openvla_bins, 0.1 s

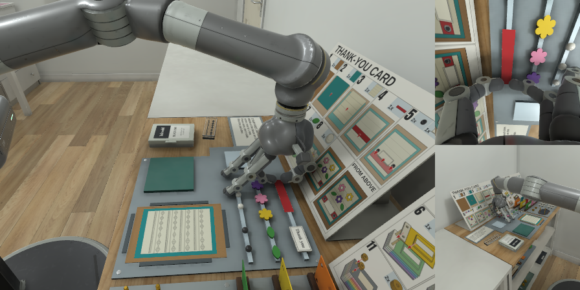R 141 86 626, -1 82 57, -100 3 -7, 8, tips 0 -19 158, 30 118 163, 0 12 160, -30 118 162. Base. Camera 436, 2 -82 -57

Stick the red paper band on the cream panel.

128 127 128 128 128 128 0 128 128 128 128 128 128 128 128 128 128 128 128 128 128 128
